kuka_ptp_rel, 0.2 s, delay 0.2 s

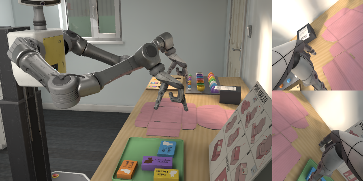R joints 56 49 -43 95 44 -84 36, 758 -292 973, -4 -20 -98, 99 12 -6, 73, tips 9 -10 133, 17 110 135, 7 47 80, -11 43 72. L joints 55 28 -26 89 35 -100 38, 751 200 968, -17 0 -98, -98 0 17, 74, tips 9 10 133, 17 -112 134, 7 -47 80, -11 -44 71. Torso joints 692. Base. Camera 834 -1344 1347, -20 94 -28, 98 20 -3

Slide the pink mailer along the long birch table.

R: PTP_REL {A1 0.78, A2 -0.37, A3 -0.60, A4 -0.75, A5 2.29, A6 -0.06, A7 3.00}
R: GRIP(72.7)
L: PTP_REL {A1 -0.06, A2 -0.01, A3 -0.02, A4 0.02, A5 -0.03, A6 0.05, A7 0.01}
L: GRIP(73.9)
